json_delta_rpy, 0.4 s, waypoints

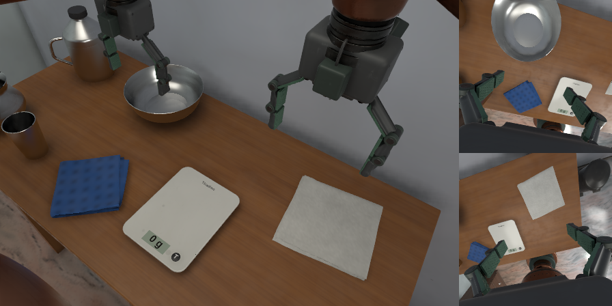R 593 -92 295, 0 0 -100, -1 -100 0, 138. L 623 336 204, 0 0 -100, 0 -100 0, 138. Camera 236 -173 664, 54 37 -75, 58 -81 3

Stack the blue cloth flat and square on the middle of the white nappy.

{"right": {"position": {"x": -33.9, "y": 84.6, "z": -37.1}, "rotation": {"roll": 1.3, "pitch": -0.7, "yaw": -8.2}}, "left": {"position": {"x": -8.3, "y": 57.2, "z": 48.8}, "rotation": {"roll": -0.1, "pitch": 0.0, "yaw": 0.0}}}
